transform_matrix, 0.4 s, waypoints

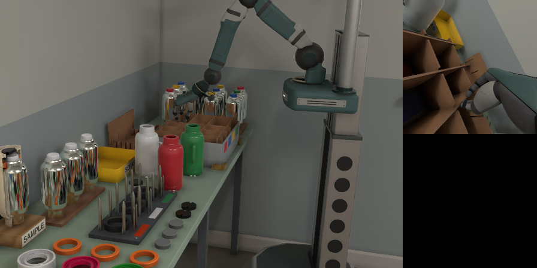R 576 -41 123, 9 -23 -97, 98 21 5, 4, tips 15 33 125, 15 61 126, 6 44 74. Base. Camera 312 2149 689, 8 -96 -27, -100 -9 4
matrix: -0.190 0.977 0.095 0.576 0.952 0.207 -0.226 -0.041 -0.241 0.047 -0.969 0.123; gripper: 0.004; thumb: 0.015 0.033 0.125; index: 0.015 0.061 0.126; middle: 0.006 0.044 0.074
base: 0.000 0.000 0.000

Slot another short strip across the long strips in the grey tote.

matrix: -0.188 0.978 0.087 0.575 0.953 0.203 -0.224 -0.042 -0.237 0.041 -0.971 0.138; gripper: 0.008; thumb: 0.017 0.030 0.125; index: 0.015 0.064 0.126
